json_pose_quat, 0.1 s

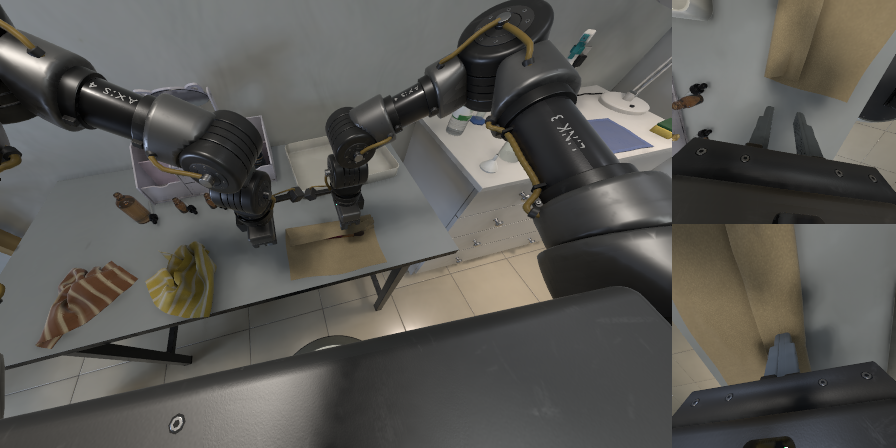R 472 -104 27, 0 0 -100, 100 5 0, 0. L 439 90 87, 20 1 -98, -98 -5 -20, 29. Base. Head -11 55. Camera 121 -14 557, 56 -11 -82, -19 -98 0
{"right": {"position": [0.472, -0.104, 0.027], "rotation": [0.001, 0.689, 0.725, 0.002], "gripper": 0.000}, "left": {"position": [0.439, 0.090, 0.087], "rotation": [0.074, -0.721, 0.685, -0.072], "gripper": 0.029}, "base": [0.000, 0.000, 0.000], "head": [-0.189, 0.967]}

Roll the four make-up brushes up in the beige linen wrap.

{"right": {"position": [0.467, -0.105, 0.027], "rotation": [0.000, 0.689, 0.724, 0.002]}}
